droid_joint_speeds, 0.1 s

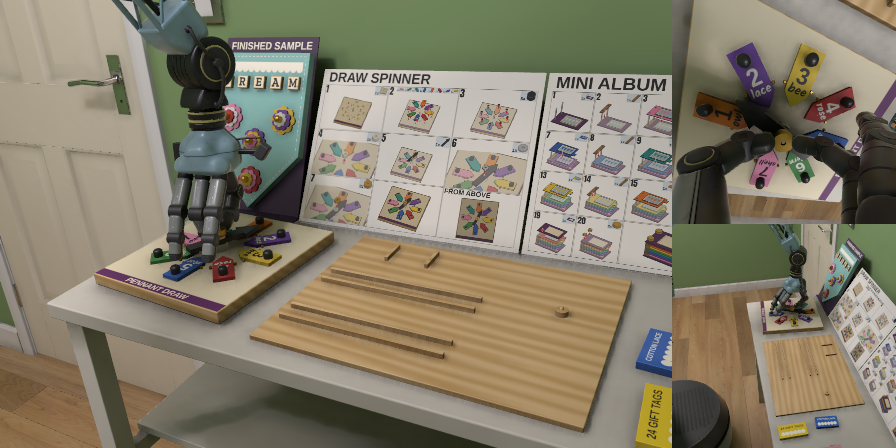R joints -16 58 -22 98 31 37 150, 711 -7 59, -11 -1 -99, -99 -10 11, 19, tips 0 -23 158, 30 102 174, 0 20 159, -30 95 176. Torso joints 638. Camera -135 -589 495, 84 36 -40, 36 -93 -8

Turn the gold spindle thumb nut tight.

[-0.07, -0.03, -0.07, 0.09, 0.21, -0.06, 0.34, 0.97, 0.000, 0.000, 0.000, 0.000, 0.000, 0.000, 0.000, 0.000, 0.000, 0.000, 0.000, 0.000, 0.000]
